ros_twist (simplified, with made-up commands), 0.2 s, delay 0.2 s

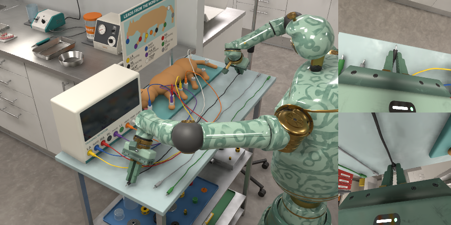R 515 -433 33, 1 -56 -83, 100 0 1, 11. L 515 465 30, 0 56 -83, 100 -2 -2, 10. Base. Camera -141 1184 1003, 46 -67 -58, -83 -55 -2

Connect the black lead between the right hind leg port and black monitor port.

right_twist: {linear: {x: 0.009, y: 0.053, z: 0.108}, angular: {x: 0.62, y: -0.20, z: -0.21}}
right_gripper: {position: 0.000}
left_twist: {linear: {x: 0.040, y: -0.053, z: 0.048}, angular: {x: 0.05, y: 0.06, z: -0.64}}
left_gripper: {position: 0.000}
cmd_vel: {linear: {x: 0.000, y: 0.000}, angular: {z: 0.00}}
